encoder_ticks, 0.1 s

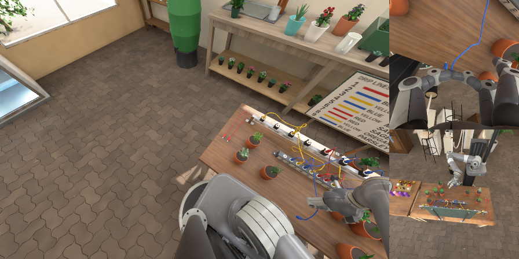R joints 111 89 96 134 135 -126 -45, 309 -292 158, -9 -12 -99, 37 -92 8, 0, tips 0 -17 159, 30 94 176, 0 2 159, -30 95 176. Torso joints 747. Base. Head 35 61. Camera -6 194 859, 40 28 -87, 57 -82 0
3310,3057,3137,3571,3581,616,1539,0,0,-17,159,30,94,176,0,2,159,-30,95,176,747,0,0,2048,2447,2740

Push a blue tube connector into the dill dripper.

3304,3100,3115,3574,3526,630,1531,0,0,-1,149,30,95,176,0,-20,143,-30,95,176,747,0,0,2048,2447,2740
